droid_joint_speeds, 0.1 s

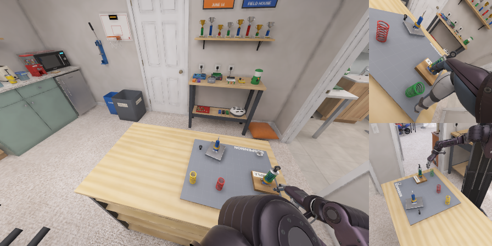R joints -65 -1 75 121 70 -54 -15, -9 -477 124, 0 0 -100, 71 -70 1, 81, tips 12 -10 103, 19 89 104, 5 84 107, -8 34 56, -18 33 50. Torso joints 814. Base. Head -42 38. Camera 112 -60 673, 59 -52 -62, -67 -74 0

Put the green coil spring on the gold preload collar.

[0.01, -0.01, -0.01, 0.00, -0.01, 0.00, 0.00, 0.00, 0.000, 0.039, 0.004, -0.001, -0.026, 0.004, -0.002, -0.033, 0.002, 0.000, 0.000, 0.000, 0.000, 0.000, 0.000, 0.000, 0.000, 0.000, 0.00, 0.00, 0.00]
